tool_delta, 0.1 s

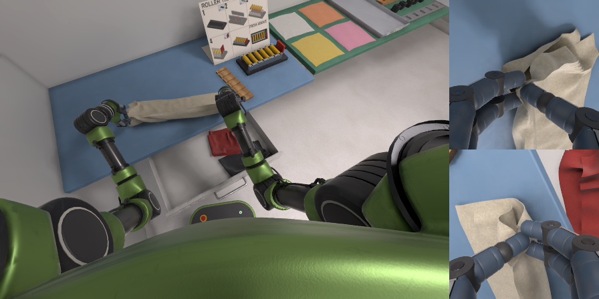R 0 672 534, -5 94 34, 5 35 -94, 0, tips 0 -3 140, 12 5 144, -12 7 144. L -470 673 464, -5 94 34, -2 -34 94, 0, tips 0 5 141, 12 -7 144, -12 -7 144. Base. Head -9 66. Camera 1544, 0 91 41, 100 0 0

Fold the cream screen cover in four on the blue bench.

R503530514498500500500t500518489i500483491m500483491 L496469513502499500500t500481489i500517491m500516492 B500500500
